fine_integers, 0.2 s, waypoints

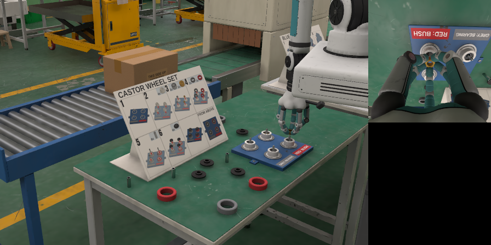R 244 -240 79, 0 0 -100, 93 37 0, 19, tips 0 -17 147, 18 -6 146, 11 14 147, -10 14 146, -16 -5 146. Base. Camera -46 1240 722, 40 -83 -39, -90 -44 1
24371,-24042,7897,-17563,-26016,-16,1903,0,-1738,14696,1762,-632,14598,1127,1426,14729,-1001,1372,14626,-1554,-549,14635,0,0,0

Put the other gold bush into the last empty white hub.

24469,-24001,7835,-17574,-26013,-14,398,0,-1024,14359,968,-356,14192,568,446,14209,-601,679,14231,-668,-255,14160,-10,22,1
